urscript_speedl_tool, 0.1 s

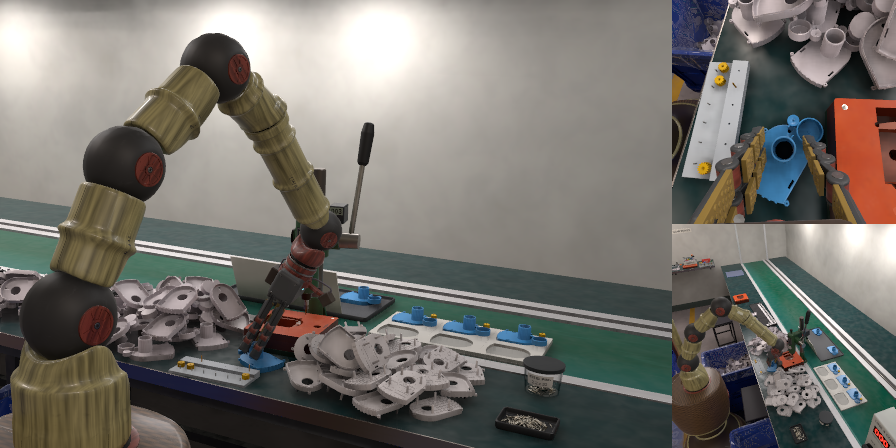R -143 552 1498, -45 89 12, 27 1 96, 43. Base. Camera 596, 1 20 98, 100 -3 0

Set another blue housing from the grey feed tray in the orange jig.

speedl(in_tool([0.000, 0.000, 0.000, 0.00, 0.00, 0.00]), a=5)
rq_move(224)
set_base([0.000, 0.000, 0.00])
